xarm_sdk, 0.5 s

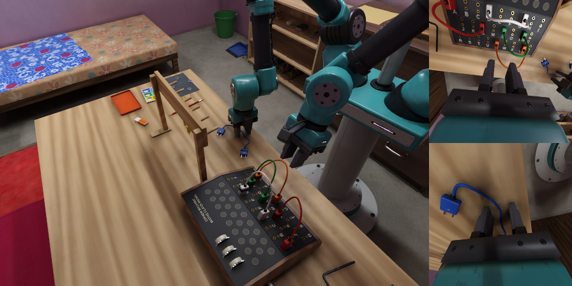R 541 -200 12, 0 0 -100, -96 28 0, 32. L 642 99 189, 33 -4 -94, -12 -99 0, 24. Camera 1038 348 689, -39 -59 -71, -80 60 -5
right.set_servo_cartesian([541.4, -200.3, 12.1, -180.0, 0.3, -106.3])
right.set_gripper_position(290)
left.set_servo_cartesian([641.6, 98.6, 189.1, 179.8, -19.3, -6.8])
left.set_gripper_position(218)

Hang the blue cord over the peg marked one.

right.set_servo_cartesian([541.5, -200.4, 12.1, -179.9, 0.3, -106.4])
right.set_gripper_position(1)
